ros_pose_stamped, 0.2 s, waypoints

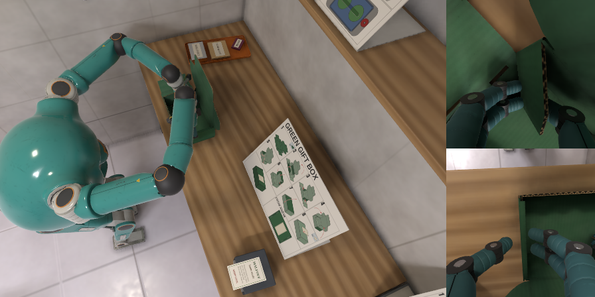R 523 -26 962, 4 2 -100, -3 100 2, 22, tips 0 -19 145, 12 18 146, -12 21 146. L 580 171 867, 30 -3 -95, 67 -71 23, 0, tips 0 11 146, 12 -6 145, -12 -2 142. Base. Camera 399 -648 1979, 19 44 -88, 94 -35 3
right_pose: {position: {x: 0.5232, y: -0.0264, z: 0.9619}, orientation: {x: -0.015, y: 1.000, z: 0.012, w: 0.019}}
right_gripper: {position: 0.0217}
right_thumb: {thumb_x: 0.0000, thumb_y: -0.0194, thumb_z: 0.1448}
right_index: {index_x: 0.0115, index_y: 0.0181, index_z: 0.1464}
right_middle: {middle_x: -0.0115, middle_y: 0.0206, middle_z: 0.1465}
left_pose: {position: {x: 0.5795, y: 0.1712, z: 0.8673}, orientation: {x: 0.914, y: 0.376, z: 0.135, w: 0.072}}
left_gripper: {position: 0.0000}
left_thumb: {thumb_x: 0.0000, thumb_y: 0.0108, thumb_z: 0.1457}
left_index: {index_x: 0.0115, index_y: -0.0061, index_z: 0.1447}
left_middle: {middle_x: -0.0115, middle_y: -0.0023, middle_z: 0.1425}
base: {forward: 0.0000, left: 0.0000, turn_left: 0.000}

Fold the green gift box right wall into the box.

right_pose: {position: {x: 0.5249, y: -0.0353, z: 0.9589}, orientation: {x: -0.016, y: 1.000, z: 0.003, w: 0.016}}
right_gripper: {position: 0.0150}
right_thumb: {thumb_x: 0.0000, thumb_y: -0.0144, thumb_z: 0.1438}
right_index: {index_x: 0.0115, index_y: 0.0132, index_z: 0.1454}
right_middle: {middle_x: -0.0115, middle_y: 0.0156, middle_z: 0.1455}
left_pose: {position: {x: 0.5776, y: 0.1688, z: 0.8513}, orientation: {x: 0.916, y: 0.374, z: 0.128, w: 0.065}}
left_thumb: {thumb_x: 0.0000, thumb_y: -0.0011, thumb_z: 0.1410}
left_index: {index_x: 0.0115, index_y: -0.0012, index_z: 0.1432}
left_middle: {middle_x: -0.0115, middle_y: -0.0005, middle_z: 0.1439}
